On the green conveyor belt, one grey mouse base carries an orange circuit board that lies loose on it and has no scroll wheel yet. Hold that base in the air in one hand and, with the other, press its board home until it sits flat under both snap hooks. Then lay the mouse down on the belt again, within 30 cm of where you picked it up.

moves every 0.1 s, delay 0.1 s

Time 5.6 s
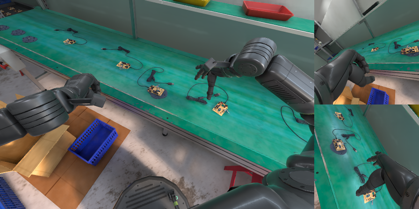C554 R549593345498600495485505599096t515488623i521606624m504654602r487607622l472604602e616574290 L450589327511590542511540409008t518487624i520466605m505462605r491467567l481467563e376567249

R451512520495516501500 L506518494517508497500
R450511520495516501500e444516542 L507517494517508497500
R451511520496516502500e452499536 L507516494517508497500
R451511520496517502500e454492532 L507516494518509498500
R452512520496517502500e453490529 L507517495518509498500
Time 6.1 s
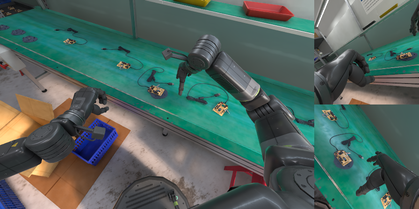C554 R526600353492599488513513598096t515488623i521606624m504654602r487607622l472604602e591581309 L456597322522574564502565424008t518487624i520466605m505462605r491467567l481467563e378581232

R453513520495516502500e450495524 L507517495518509497500
R456513519496515502500e450501517 L507517495518508497500e508528477
R461514516497514502500e453503511 L507516495518508498500
R473517511498510501500 L508517496518508498500
R485518506499505501500 L507518496517508498500e513522490
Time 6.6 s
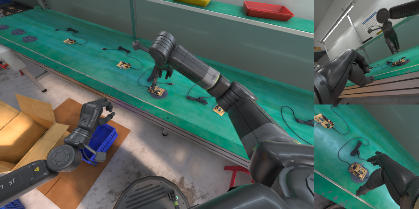C554 R505606361486598483537521591096t515488623i521606624m504654602r487607622l472604602e571580316 L460605321534553578496583445008t518487624i520466605m505462605r491467567l481467563e381592222

R494514502500502501500 L508518496517508498500e509512502
R499509501 L509516496517509498500
R501504500500500500500 L509514496516509498500
R501501499 L507511496513507498500
L505507497510505498500
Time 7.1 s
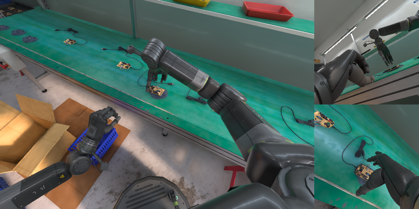C554 R501613364485597482541523588096t515488623i521606624m504654602r487607622l472604602e566583316 L465615319548526584493596474008t518487624i520466605m505462605r491467567l481467563e387600224

L503504498506503499500
hold
hold
hold
L501499500
hold
